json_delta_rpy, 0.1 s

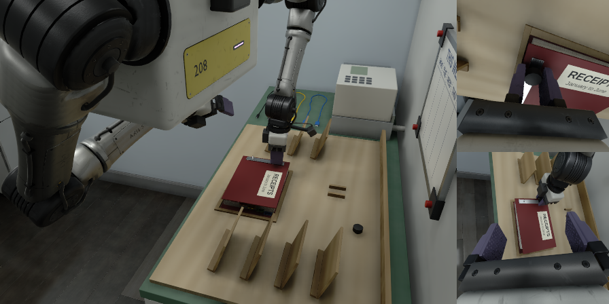R -92 274 285, 20 81 -55, 88 10 47, 94. L 26 460 77, -1 -1 -100, 28 -96 0, 25. Base. Camera 364 -507 721, -40 75 -52, 89 46 -2

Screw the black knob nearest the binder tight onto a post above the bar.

{"left": {"position": {"x": 0.8, "y": -0.1, "z": 0.0}, "rotation": {"roll": 0.0, "pitch": 0.0, "yaw": -11.7}, "grip": 0.16}}
